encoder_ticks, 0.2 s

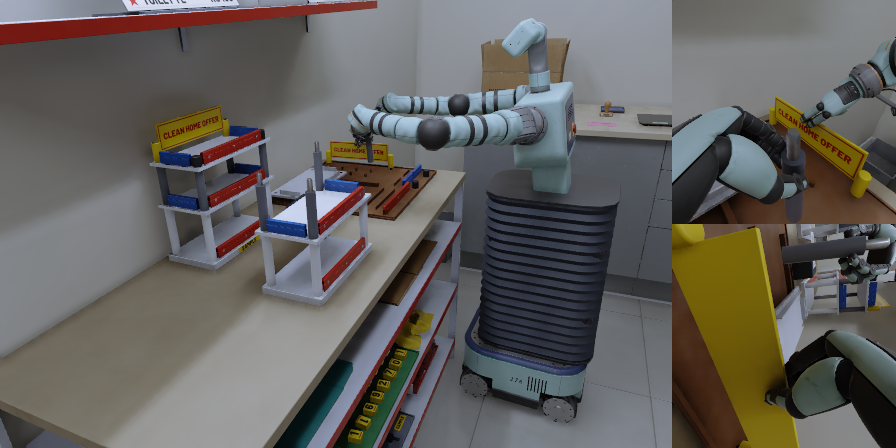R joints 90 17 -50 43 104 -56 -59, 702 74 978, 57 12 -81, -9 99 9, 0, tips 13 34 104, 18 44 105, 4 45 105. L joints 78 77 -62 85 150 -54 24, 591 224 1051, -20 -72 -66, -96 26 0, 16, tips 13 -24 104, 17 -53 105, 3 -53 105. Torso joints 210. Base. Camera -177 1835 1507, 45 -80 -40, -88 -48 -5
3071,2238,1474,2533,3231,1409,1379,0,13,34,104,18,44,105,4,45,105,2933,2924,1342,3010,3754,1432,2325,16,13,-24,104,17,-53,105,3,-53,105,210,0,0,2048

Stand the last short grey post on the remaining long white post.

3067,2235,1475,2528,3229,1413,1372,0,20,73,75,15,14,84,5,29,96,2933,2924,1342,3010,3755,1432,2325,1,14,-37,100,17,-44,103,4,-50,104,210,0,0,2048
